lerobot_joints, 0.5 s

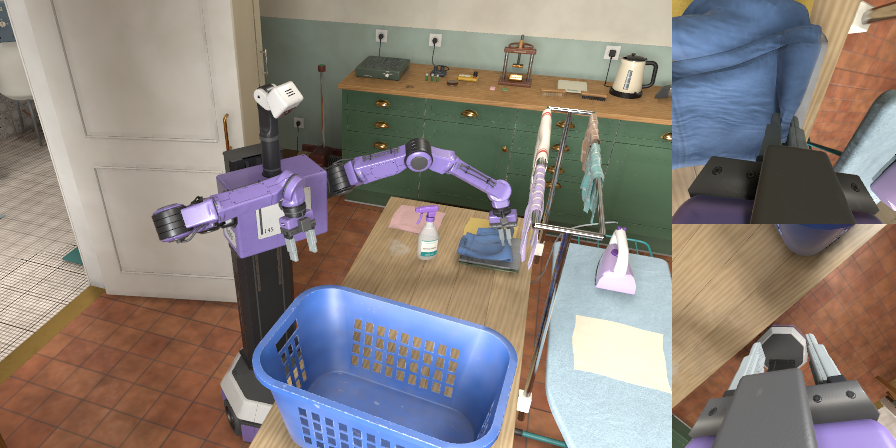R joints 122 36 93 123 -35 -110 114, 363 -49 1081, 24 5 -97, 18 -98 0, 60. L joints 130 43 -44 62 38 -52 73, 414 762 874, 21 17 -96, 73 63 27, 12. Torso joints 700. Base. Camera 1602 -645 2032, -74 42 -53, 50 87 -1
{"right_j1.pos": 121.5, "right_j2.pos": 35.8, "right_j3.pos": 92.8, "right_j4.pos": 123.5, "right_j5.pos": -35.3, "right_j6.pos": -109.8, "right_j7.pos": 113.7, "right_grip.pos": 64, "left_j1.pos": 129.8, "left_j2.pos": 42.6, "left_j3.pos": -43.9, "left_j4.pos": 61.6, "left_j5.pos": 38.2, "left_j6.pos": -51.6, "left_j7.pos": 72.9, "left_grip.pos": 13, "t1.pos": 700.5, "forward.pos": 0.0, "left.pos": 0.0, "turn_left.pos": 0.0}

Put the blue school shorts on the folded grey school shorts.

{"right_j1.pos": 121.5, "right_j2.pos": 35.7, "right_j3.pos": 92.7, "right_j4.pos": 123.4, "right_j5.pos": -35.2, "right_j6.pos": -109.8, "right_j7.pos": 113.7, "right_grip.pos": 64, "left_j1.pos": 124.4, "left_j2.pos": 45.2, "left_j3.pos": -39.2, "left_j4.pos": 56.2, "left_j5.pos": 38.7, "left_j6.pos": -48.2, "left_j7.pos": 71.7, "left_grip.pos": 9, "t1.pos": 700.5, "forward.pos": 0.0, "left.pos": 0.0, "turn_left.pos": 0.0}
